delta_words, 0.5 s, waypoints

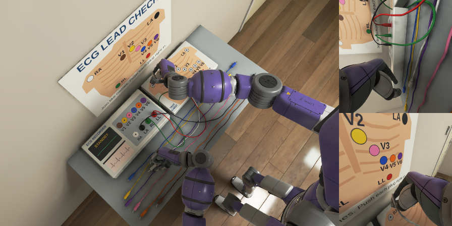R -70 897 444, -52 84 13, 21 -2 98, 0, tips 12 35 125, 16 56 126, 7 45 63, -10 43 56. L -71 996 70, -64 57 -52, 67 8 -74, 6, tips 15 -32 124, 15 -62 126, 7 -44 74, -10 -40 66. Base. Camera 1054, -1 96 29, 100 1 0

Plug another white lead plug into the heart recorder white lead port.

R left 7 down 35 near 1 tipnear 1 tipleft 1 close 1t504511497i502489497r500500500 L open 1t500500500i500500500m500500499r500500500 B500500500
